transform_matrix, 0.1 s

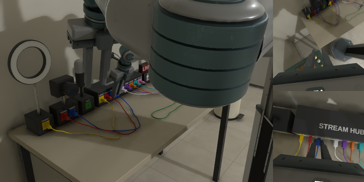R 517 -482 810, 27 -22 -94, -63 -77 0, 18. L 506 194 1162, 16 -30 -94, -89 -46 0, 28. Base. Camera 397 848 1425, 1 -91 -41, -100 -1 0
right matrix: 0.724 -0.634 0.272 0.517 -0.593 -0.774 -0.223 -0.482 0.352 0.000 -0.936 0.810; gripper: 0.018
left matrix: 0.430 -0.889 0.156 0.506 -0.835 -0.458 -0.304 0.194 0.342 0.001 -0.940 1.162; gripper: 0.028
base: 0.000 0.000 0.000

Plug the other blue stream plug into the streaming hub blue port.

right matrix: 0.723 -0.634 0.274 0.524 -0.592 -0.774 -0.225 -0.487 0.355 0.000 -0.935 0.810; gripper: 0.000
left matrix: 0.430 -0.889 0.156 0.506 -0.835 -0.458 -0.305 0.194 0.342 0.001 -0.940 1.161
